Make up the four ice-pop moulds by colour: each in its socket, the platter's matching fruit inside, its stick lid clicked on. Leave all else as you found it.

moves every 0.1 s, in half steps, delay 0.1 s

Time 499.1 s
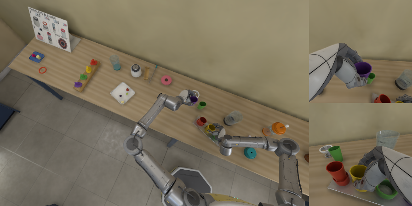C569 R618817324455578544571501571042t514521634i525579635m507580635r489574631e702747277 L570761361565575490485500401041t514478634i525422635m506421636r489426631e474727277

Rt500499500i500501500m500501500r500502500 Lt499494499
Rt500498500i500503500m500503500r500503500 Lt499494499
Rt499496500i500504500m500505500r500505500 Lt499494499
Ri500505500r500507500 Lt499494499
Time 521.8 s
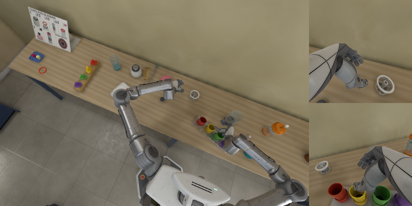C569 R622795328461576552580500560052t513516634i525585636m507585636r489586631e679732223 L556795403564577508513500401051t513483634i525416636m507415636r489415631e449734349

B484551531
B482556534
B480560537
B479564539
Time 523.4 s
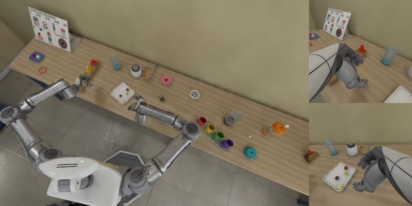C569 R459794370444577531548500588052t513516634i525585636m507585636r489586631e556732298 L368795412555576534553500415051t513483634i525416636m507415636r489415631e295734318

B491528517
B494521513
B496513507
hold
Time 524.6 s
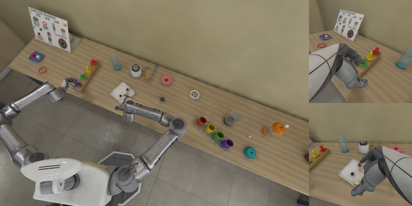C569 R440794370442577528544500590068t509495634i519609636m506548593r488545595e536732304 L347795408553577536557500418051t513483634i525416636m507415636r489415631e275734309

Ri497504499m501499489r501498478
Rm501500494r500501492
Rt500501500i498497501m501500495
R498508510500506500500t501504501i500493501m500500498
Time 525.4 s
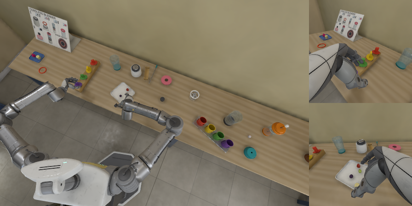C569 R439801378445577534553500585057t510500634i517599636m506547580r489544572e532737308 L347795408553577536557500418051t513483634i525416636m507415636r489415631e275734309

R490574553502532502500t502509500i500490500
R492572537502528500500t502510500i500490500
R495566519502524500500t502510500i500490500e449548514
R499544508502516500500t502510500i500489500e464528511
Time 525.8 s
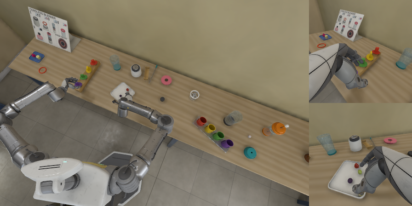C569 R437818390453576545570501571037t512513634i517585636m506547580r489544572e518753314 L347795408553577536557500418051t513483634i525416636m507415636r489415631e275734309

R502518500t502510500i500489499e481510507
Rt501508500i499494499
Rt501507500i499495500
Rt499498500i500498500r500500499
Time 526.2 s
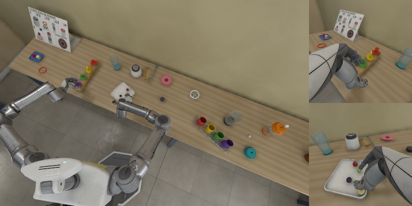C569 R437820390455576547572500569022t514523634i516576635m507547580r489544572e516754314 L347795408553577536557500418051t513483634i525416636m507415636r489415631e275734309

Rt500498500i500501500
R500498498t500501500i500499500
R491512507t501505500e480498511
R479532519500502500500t501505500e454496525
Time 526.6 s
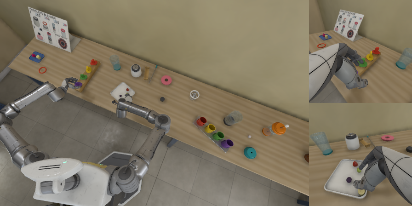C569 R437821390455576547572500569022t514523634i516575635m507547580r489544571e516754314 L347795408553577536557500418051t513483634i525416636m507415636r489415631e275734309

R467548527t500504499i500496499m500500499e436496533
R465554533500500498500t500505499i500494499m500500497r500500497e428502531
R469548528t499500500i500499500m500501500r500500501e436506522
R479534519t500503500i500497500m500500499r500500499e451506515
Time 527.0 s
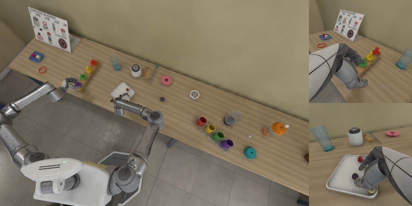C569 R430831397455576547573500569014t515529633i517571635m507547578r489544569e505754320 L347795408553577536557500418051t513483634i525416636m507415636r489415631e275734309

R491518509t500498501i500503501m500500502r500500502
Ri500502500
hold
hold
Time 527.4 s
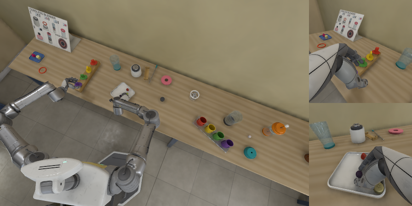C569 R428835399455576547573500569016t515528634i517573635m507547580r489544571e498755322 L347795408553577536557500418051t513483634i525416636m507415636r489415631e275734309

hold
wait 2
R501498496
hold
hold
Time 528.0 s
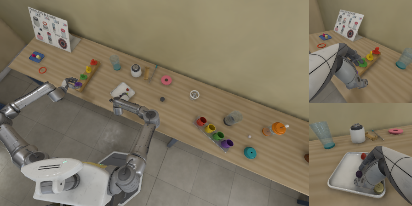C569 R428835399456576547573500569017t515527634i517574635m507547580r489544571e498755322 L347795408553577536557500418051t513483634i525416636m507415636r489415631e275734309

Rt500501500
Rt501505500i500497500
Rt501506500i500496500
Rt501505500
Rt501505500i500496500
Rt501504500i500496500
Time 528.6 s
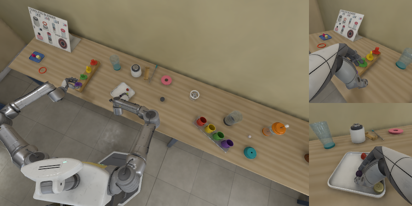C569 R428835399456576547573500569010t516533634i517570635m507547580r489544571e498755322 L347795408553577536557500418051t513483634i525416636m507415636r489415631e275734309

Rt500502500i499498500
Rt500503499i500496499m500500499r500500499
Rt500504499m500500497r500500497
R509482493500502500500t501506499i501494499m500500496
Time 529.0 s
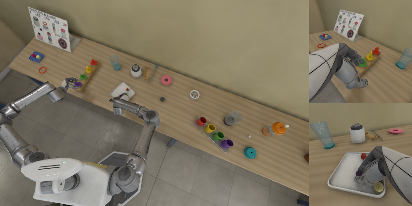C569 R428835399456576547573500569008t516534635i516569636m507547580r489544571e498755322 L347795408553577536557500418051t513483634i525416636m507415636r489415631e275734309

R522456487500506500500r500500497
R548446477500512500500t500506499m500500497r500500497
R577456463500516500500t500505498r500501497
R596468454500518502500
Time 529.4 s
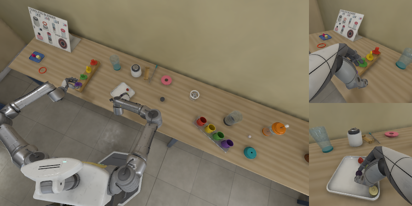C569 R433828397458576549576500565007t516535635i517568636m507547576r489544567e504751322 L347795408553577536557499418051t513483634i525416636m507415636r489415631e275734309

R601476451500520502500
R601482451500520500500
R601484451500520500500
R600484453500520500500
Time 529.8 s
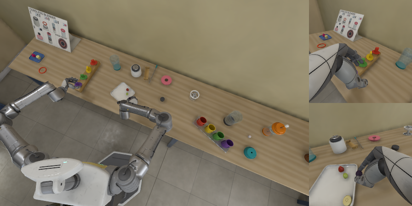C569 R453823387465576555584500554007t516534634i517568636m507547575r489545565e519746315 L347795408553577536557500418051t513483634i525416636m507415636r489415631e275734309

R603486451500520500500
R603488451500522500500
R603488451500522500500
R605488452500520500500e556474452
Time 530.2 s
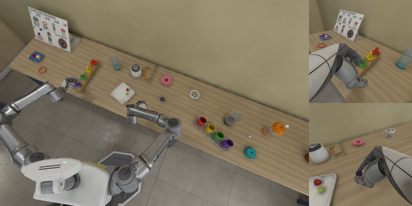C569 R474820377473576559591500542007t516534634i517568636m507547575r489545565e533743305 L347795408553577536557500418051t513483634i525416636m507415636r489415631e275734309

R603488451500520498500
R602488453500520498500
R600488453500520500500
R600488453500520500500
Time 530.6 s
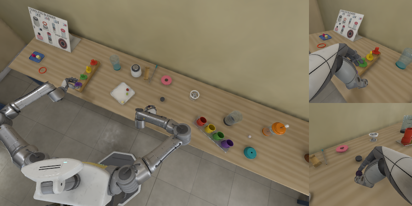C569 R498817365483576563596499526007t516534634i517568636m507547575r489545565e548736290 L347795408553577536557500418051t513483634i525416636m507415636r489415631e275734309

R600488453500522500500
R603488451500522500500
R600488453502520500500
R600488453500520498500e531466444
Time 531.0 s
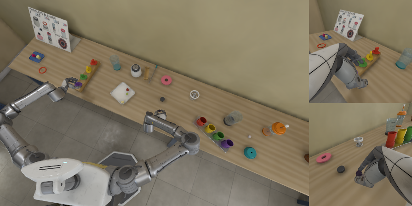C569 R517815357491575565599500513007t516534634i517568636m507547575r489545565e554731280 L347795408553577536557500418051t513483634i525416636m507415636r489415631e275734309

R598488453500520500500e524464447
R600486453500520500500t500505499m500500499
R598486453500520500500
R600486453500520498500
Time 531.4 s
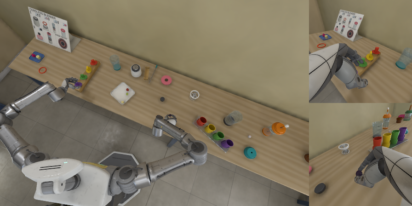C569 R538813346500575566600500499007t516534634i517568636m507547575r489545565e560724267 L347795408553577536557500418051t513483634i525416636m507415636r489415631e275734309

R600488453500520498500
R600488453500520500500
R598486455500520500500
R600486453500522500500e506468459
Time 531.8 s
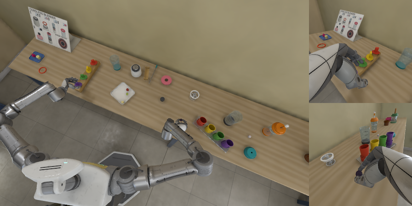C569 R562810335511575565599500483007t516534634i517568636m507547574r489545565e564715251 L347795408553577536557500418051t513483634i525416636m507415636r489415631e275734309

R598486453500520500500t500505499e504468462
R598488453500520498500t500505499
R598488455500520498500t500505499
R598486455500520500500t500505499
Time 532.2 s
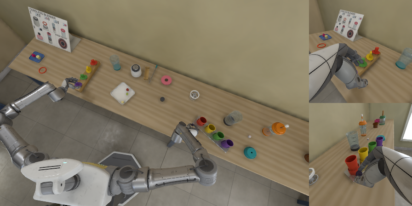C569 R581808326520575564596500471007t516534634i517568636m507547574r489545565e564711245 L347795407553577536557500418051t513483634i525416636m507415636r489415631e275734309

R600486453500520500500t500505499
R598486453500520500500t500505499
R598486455500520500500t500505499
R598486455500520498500t500505499
